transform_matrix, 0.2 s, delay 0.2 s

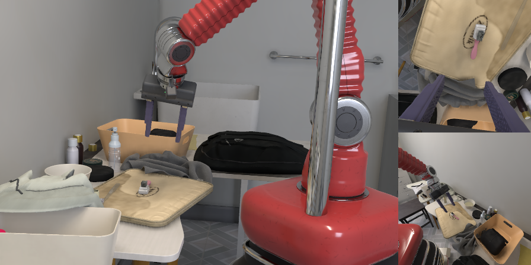R 380 261 174, 42 -20 -88, 65 75 14, 69. Camera -804 1107 498, 76 -62 -21, -62 -78 4
matrix: -0.632 0.651 0.420 0.380 0.634 0.746 -0.202 0.261 -0.445 0.139 -0.885 0.174; gripper: 0.069

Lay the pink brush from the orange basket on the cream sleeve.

matrix: -0.627 0.654 0.422 0.380 0.635 0.744 -0.209 0.260 -0.450 0.137 -0.882 0.177
